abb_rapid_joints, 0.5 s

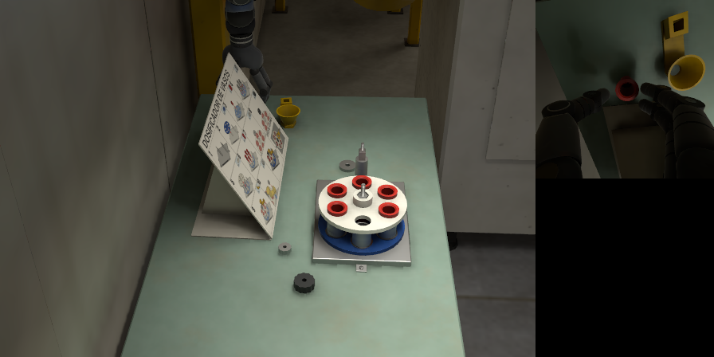R joints 91 33 -125 45 -65 24 -66, 974 -539 904, 0 1 -100, -99 12 1, 49, tips 0 -36 176, 15 35 178, -15 35 178. Torso joints 817. Base. Camera 568 1257 2009, 15 -79 -60, -99 -17 -3
MoveAbsJ [91.1,32.9,-124.6,45.4,-64.9,24.0,-65.6], vmax, fine, tool0;
g_MoveTo 49.0;
Set_thumb [0.0,-36.3,176.3];
Set_index [15.2,35.0,178.0];
Set_middle [-15.2,35.3,177.8];
Set_torso [817.0];
Set_base [0.0,0.0,0.0];

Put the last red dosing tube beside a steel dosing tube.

MoveAbsJ [91.1,33.1,-124.5,45.8,-64.7,23.6,-65.3], vmax, fine, tool0;
g_MoveTo 49.2;
Set_thumb [0.0,-35.9,176.2];
Set_index [15.2,34.5,177.9];
Set_middle [-15.2,35.2,177.8];
